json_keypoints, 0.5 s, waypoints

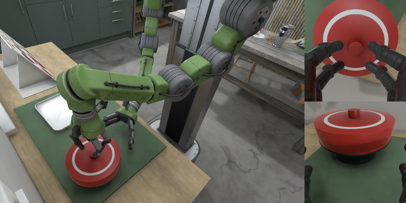R 485 34 72, 92 34 -21, 35 -94 0, 126, tips 18 -81 143, 18 81 143, -18 81 143, -18 -81 143. L 590 72 160, 0 0 -100, -32 95 0, 35, tips 18 26 147, 18 -25 147, -18 -25 147, -18 25 147. Base. Camera 732 413 691, -57 -47 -68, -70 70 11
{"right": {"points": [375.6, -6.8, 97.1, 460.0, 102.6, 72.0, 511.0, -34.3, 71.8], "thumb": [18.4, -81.0, 143.0], "index": [18.4, 80.8, 142.9], "middle": [-18.4, 80.8, 142.9], "ring": [-18.4, -80.8, 142.9]}, "left": {"points": [590.0, 72.0, 280.5, 580.7, 98.7, 160.6, 598.5, 46.2, 160.3], "thumb": [18.4, 26.1, 146.8], "index": [18.4, -25.4, 146.9], "middle": [-18.4, -25.4, 146.9], "ring": [-18.4, 25.4, 146.9]}, "base": [0.0, 0.0, 0.000]}

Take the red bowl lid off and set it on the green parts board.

{"right": {"points": [375.2, -6.8, 97.3, 459.6, 102.7, 72.2, 510.7, -34.2, 72.0], "index": [18.4, 81.0, 142.8], "middle": [-18.4, 81.0, 142.8], "ring": [-18.4, -81.0, 142.8]}, "left": {"points": [591.1, 73.0, 236.7, 581.4, 98.5, 116.6, 600.8, 46.3, 116.9], "index": [18.4, -25.7, 147.0], "middle": [-18.4, -25.7, 147.0], "ring": [-18.4, 25.7, 147.0]}, "base": [0.1, 0.0, 0.000]}
